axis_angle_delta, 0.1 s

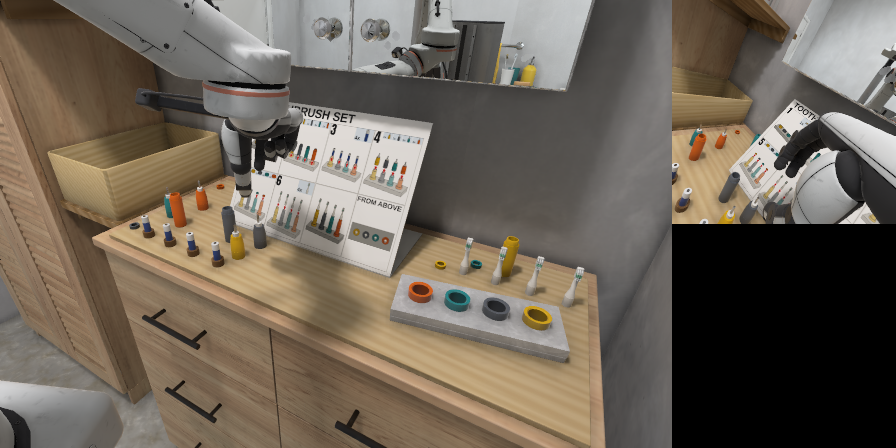R 526 -177 205, 33 20 -92, 93 8 35, 48, tips 22 32 176, 33 101 178, 9 101 178, -14 57 94, -30 55 85. Camera -77 -392 455, 87 9 -49, 11 -99 2

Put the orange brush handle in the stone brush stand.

position: 4.0 3.8 0.6; rotation: 0.02 -0.89 -0.45 3.4; gripper: 4.8; thumb: 0.0 0.0 0.0; index: 0.0 0.0 -0.1; middle: 0.0 0.0 0.0; ring: 0.0 0.0 0.0; little: 0.0 0.0 0.0
